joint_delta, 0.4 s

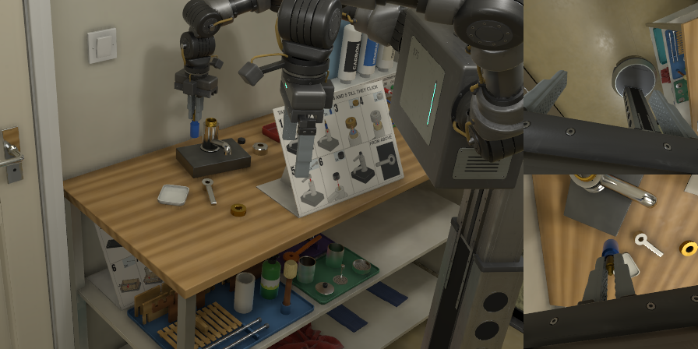R joints 98 43 -118 71 -71 12 -119, 587 -453 1018, 0 0 -100, -84 54 0, 11. L joints -26 147 34 89 -84 49 122, 481 411 1372, 0 0 -100, 0 -100 0, 110. Torso joints 854. Base. Camera 693 1381 1890, -14 -86 -50, -99 12 8

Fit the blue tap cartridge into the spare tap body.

R550604469518479511360489 L500500500500500500500500 B500500500
